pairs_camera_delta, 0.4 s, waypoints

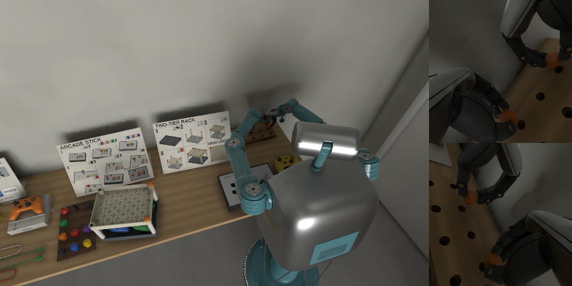R 347 -121 1608, 3 66 75, -77 -47 44, 17, tips 15 29 124, 21 62 125, 5 61 125. L 232 -99 1584, 3 66 75, 0 75 -66, 17, tips 15 -30 124, 21 -64 125, 4 -61 125. Base. Camera 1207, -3 -66 -75

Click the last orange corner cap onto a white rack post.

R: position x=-3 y=-57 z=-64 rotation rx=+0.1 ry=-0.1 rz=+0.1 grip=-15 thumb thumb_x=+2 thumb_y=+20 thumb_z=-6 index index_x=-1 index_y=-12 index_z=-4 middle middle_x=+0 middle_y=-7 middle_z=-2 | L: position x=-3 y=-66 z=-76 rotation rx=-0.1 ry=+0.0 rz=+0.1 grip=-15 thumb thumb_x=+1 thumb_y=-15 thumb_z=-4 index index_x=-1 index_y=+10 index_z=-3 middle middle_x=+0 middle_y=+5 middle_z=-2 | base forward=+0 left=+0 turn_left=+0.0
